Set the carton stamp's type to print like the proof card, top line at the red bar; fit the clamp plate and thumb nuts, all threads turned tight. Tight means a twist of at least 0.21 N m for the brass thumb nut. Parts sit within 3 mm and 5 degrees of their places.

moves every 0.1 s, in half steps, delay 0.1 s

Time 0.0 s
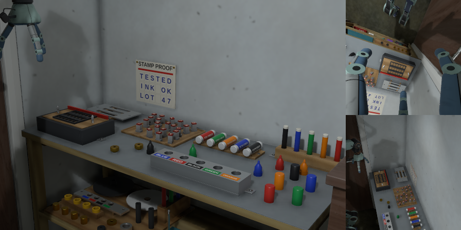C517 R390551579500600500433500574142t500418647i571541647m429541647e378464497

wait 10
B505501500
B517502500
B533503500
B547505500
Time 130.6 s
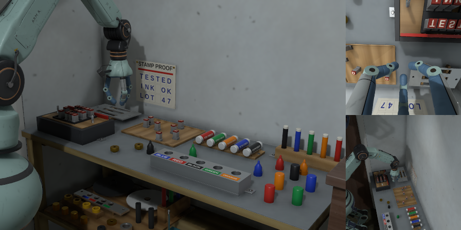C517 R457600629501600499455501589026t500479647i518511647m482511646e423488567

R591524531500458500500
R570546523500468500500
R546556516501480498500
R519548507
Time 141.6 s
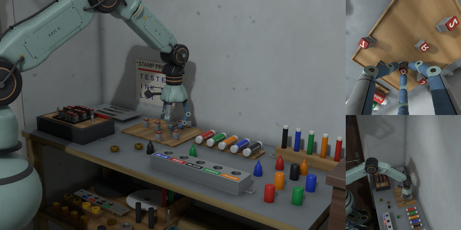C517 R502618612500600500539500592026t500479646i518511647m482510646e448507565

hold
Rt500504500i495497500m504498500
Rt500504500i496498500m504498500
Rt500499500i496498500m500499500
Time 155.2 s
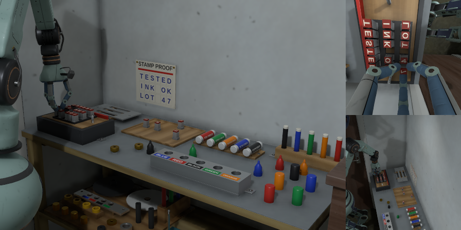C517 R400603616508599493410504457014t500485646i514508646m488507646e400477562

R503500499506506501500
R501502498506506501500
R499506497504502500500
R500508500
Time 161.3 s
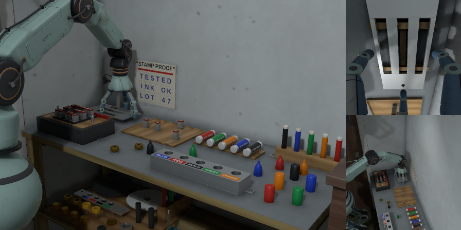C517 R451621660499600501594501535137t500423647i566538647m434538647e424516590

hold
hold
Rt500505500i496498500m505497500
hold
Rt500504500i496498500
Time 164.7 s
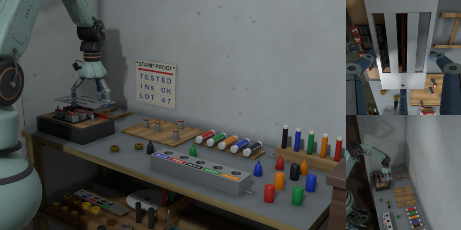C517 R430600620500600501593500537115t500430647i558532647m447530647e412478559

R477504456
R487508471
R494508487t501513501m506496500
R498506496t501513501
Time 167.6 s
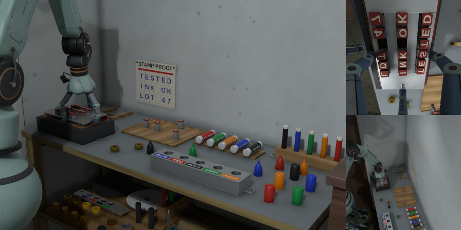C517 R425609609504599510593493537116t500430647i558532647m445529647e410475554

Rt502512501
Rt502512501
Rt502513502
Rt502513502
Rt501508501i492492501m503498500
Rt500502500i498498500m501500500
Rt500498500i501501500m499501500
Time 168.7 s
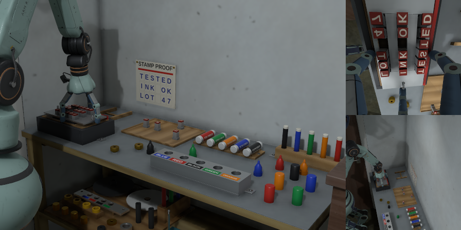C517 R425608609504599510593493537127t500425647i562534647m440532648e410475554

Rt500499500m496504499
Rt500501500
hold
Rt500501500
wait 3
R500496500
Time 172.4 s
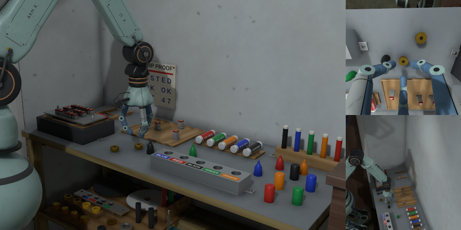C517 R474611576500600500464500593038t500473647i523513647m477513647e431480546

hold
R500502500
R500506500
R500512500
R500518500
R498522499
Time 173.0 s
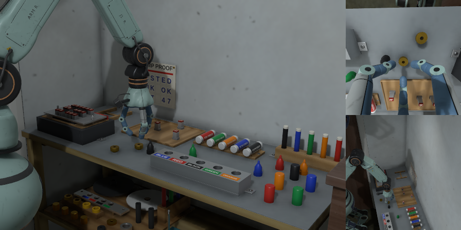C517 R474613576500600500464500593038t500473647i523513647m476514646e432481547

R498526499
R500534500
R500538500
R502528501
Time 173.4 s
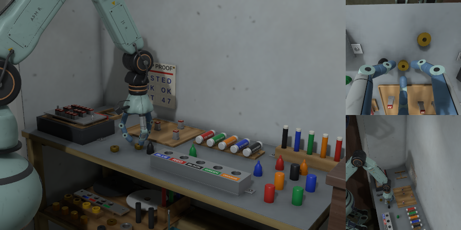C517 R474619576500600500464500593038t500473647i523513647m476514646e435484549

R500514500
hold
hold
Rt500505500i495497500m504498500
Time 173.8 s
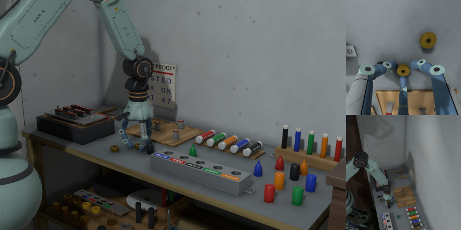C517 R474623576500600500464500593038t500473647i523513647m476514646e437486551

R500502500
Rt500505500i495497500m504498500
Rt500505500i495497500m504498500
Rt500505500i495497500m504498500
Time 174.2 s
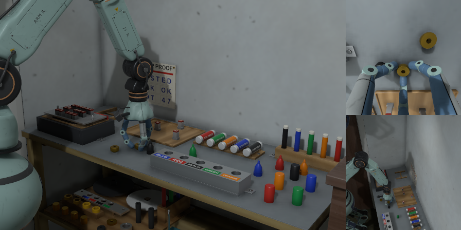C517 R474623576500600500464500593028t500478647i519511647m480512646e437486551

Rt500505500i495497500m504498500
Rt500501500i498499499m501499500
Rt500505498i493496496m506496497
Rt500509495i488493493m511493494
Rt500511494i485491491m514492492
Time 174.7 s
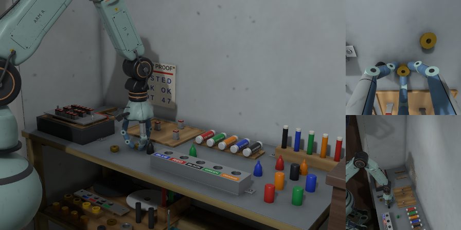C517 R474623576500600500464500593024t500481647i516509647m482510647e437486551

Ri486492492
Rm513493494
Ri487492493
hold
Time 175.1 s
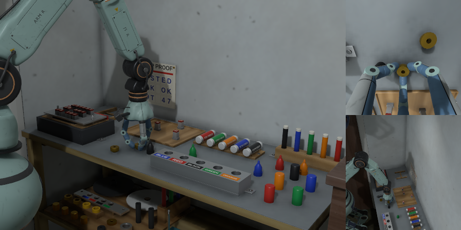C517 R474623576500600500464500593021t500481646i515509646m483510646e437486551

hold
R500474500
R500448500
R500420500
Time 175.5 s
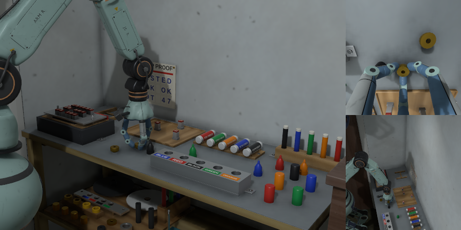C517 R474621576500600500464500593022t500481646i515509646m483510646e436485550

R499406502500498500500
R492414505500488500500
R484434511500476500500
R474464517500460500500
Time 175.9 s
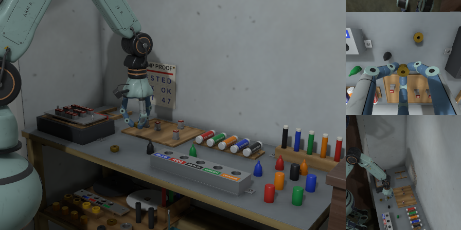C517 R473603577500600500460500592022t500481646i515509646m483510646e426476543

R465488523499446502500
R458500528499434502500
R451502531500424500500
R445500535500416500500i488491493
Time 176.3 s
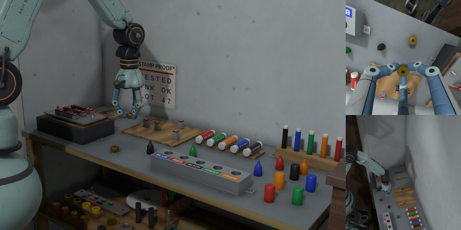C517 R466599582500600500428500570022t500481646i515509646m483510646e421474542

R441500537500410500500
R440500539500406500500
R438500538502404501500
R439500536502408501500
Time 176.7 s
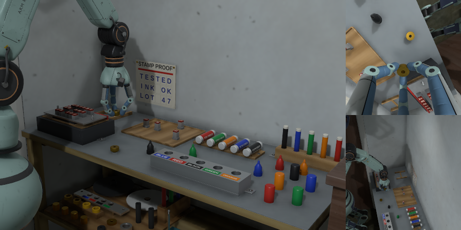C517 R453599589501600499401501510022t500481646i516509646m483510646e416473544

R444500536500414500500
R447500534499420502500
R453500528501428503500
R461500523502440501500
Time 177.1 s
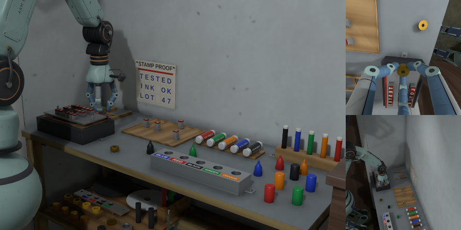C517 R441599597501600499415500447022t500481646i516509646m483510646e413472546

R469500521502452501500
R480506514500468500500
R490510506500484500500
R495510501
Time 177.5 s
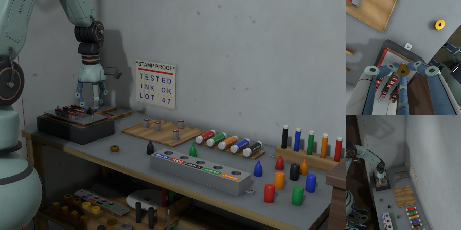C517 R434599602501600500440500420022t500481646i516509646m483510646e411473548

R499508502501498503500
R500506500
R500502500500500500500
hold
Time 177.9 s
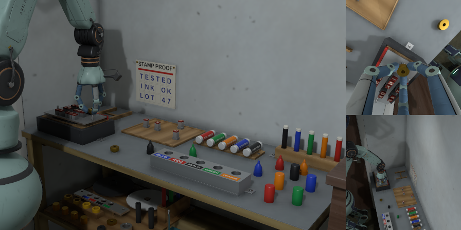C517 R433601602500600500443500418022t500481646i516509646m483510646e412473549

R500498500
hold
R500502500
R500504500
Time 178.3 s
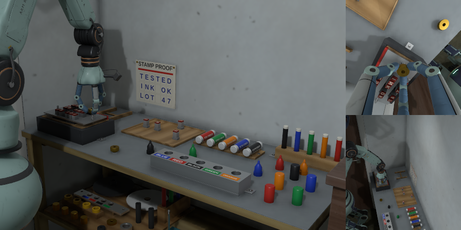C517 R433601602500600500443500418022t500481646i516509646m483510646e411473549

R500506500
R500506500
R500506500
R500506500
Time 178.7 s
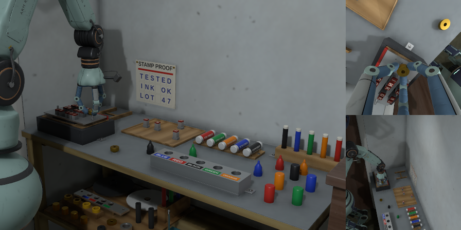C517 R433602602500600500443500418022t500481646i516509646m483510646e412474550

R500506500
R500508500
R500508500
R500508500
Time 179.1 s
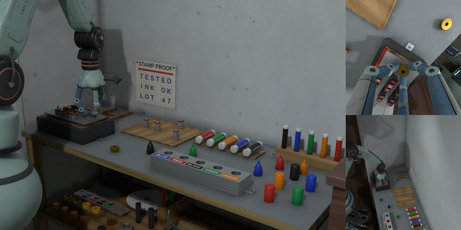C517 R433604602500600500443500418022t500481646i516509646m483510646e412474551

R500506500
R500504500
R500504500
R500498500
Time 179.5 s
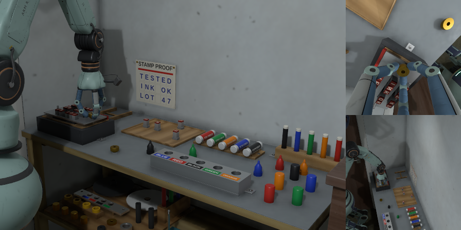C517 R433605602500600500443500418022t500481646i516509646m483510646e413475552

hold
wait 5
R500500500500504500500
R500500500500514500500
R500498500500552500500
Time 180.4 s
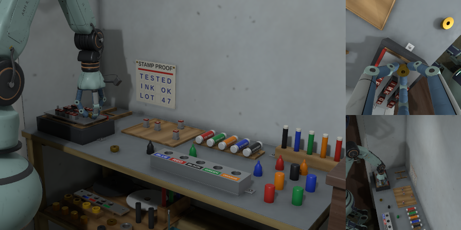C517 R433605602500600500441500419022t500481646i516508646m483510646e413475552

R500498500500594500500
R501500498500614500500
R501500498498616499500
R499498497498620499500m512492493
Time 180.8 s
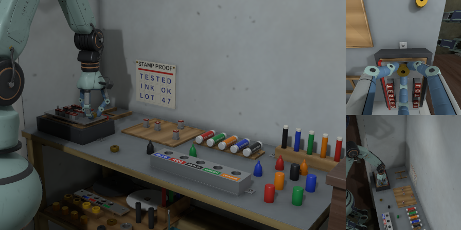C517 R433605602500600500403500475022t500481646i516508646m483510646e413475552

R498500499500618500500
R500500500500618500500
R500498500500618500500
R498500499500618500500
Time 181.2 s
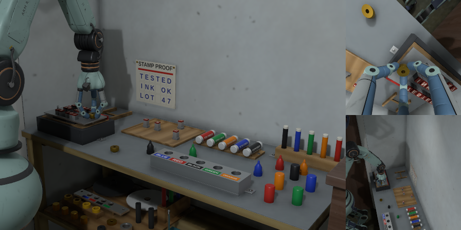C517 R433605602500600500419500559022t500481646i516508646m483510646e413475552

R498500499500618500500
R500498500500618500500
R500498500500620500500
R500500500500616500500
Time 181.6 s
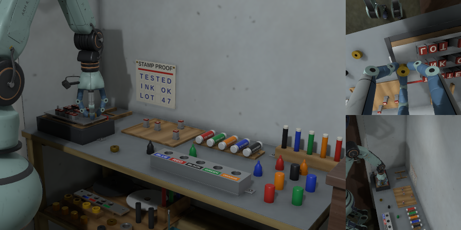C517 R433605602500600500494500600022t500481646i516508646m483510646e413475552

R500500500500618500500
R498498499500620500500
R498498499500620500500i486493494m511491494
R500500500500616500500
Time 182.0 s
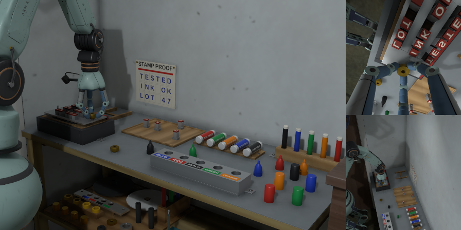C517 R433605602500600500574500567022t500481646i516508646m483510646e413475552

R499500502500616500500
R499500502500618500500
R500500500500620500500
R500500500500618500500
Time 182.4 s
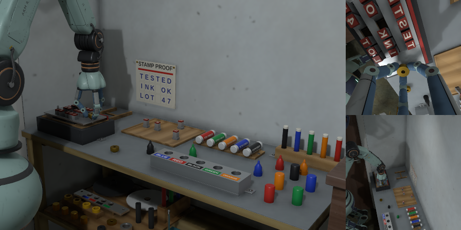C517 R433605602500600500599500486022t500481646i516509647m483509646e413475552

R500500500500616500500
R500500500500618500500
R500500500500620500500t500508497i490494495m510494495
R500500500498618499500t500503499i497498499m503498499
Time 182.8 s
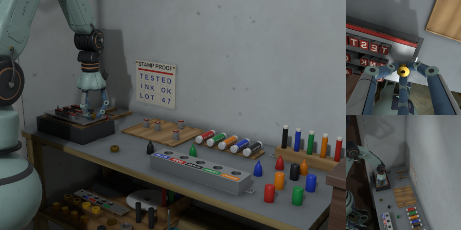C517 R433606602500600500552501415022t500481646i516509647m483509646e413475552

R499500502498608499500t500499500i501501500m499500500
R499498502500564500500t500497500i503502500m497501500
R500498500500510500500t500496500i503502500m496502500
R501500498500450500500m497502500
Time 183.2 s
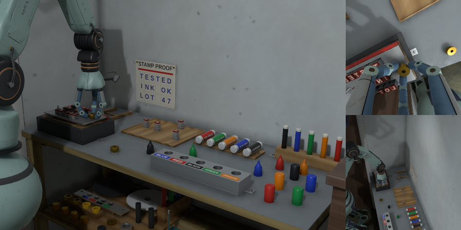C517 R433605602500600500494500400027t500479646i518510647m481510646e413475552

R500500500500406500500i503502500m499501500
R500498500500388500500t500499500
R500498500500384500500t500499500
R500500500500382500500t500499500
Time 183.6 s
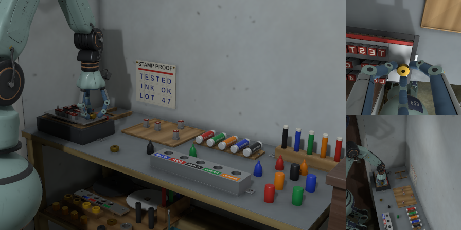C517 R433605602500600500559500419032t500476646i521512647m479512646e413475552

R500500500500382500500m500501500
R500500500499384502500
R500500500499382502500
R500500500500384500500
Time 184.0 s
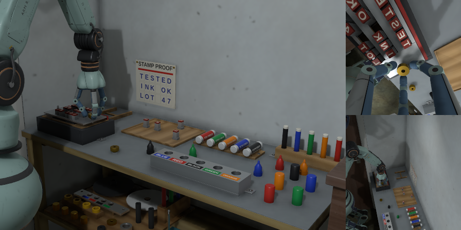C517 R433605602500600500600500494033t500476646i522512647m479513646e413475552

R500500500500382500500
R500500500500382500500
R500500500500384500500
R500500500500384500500
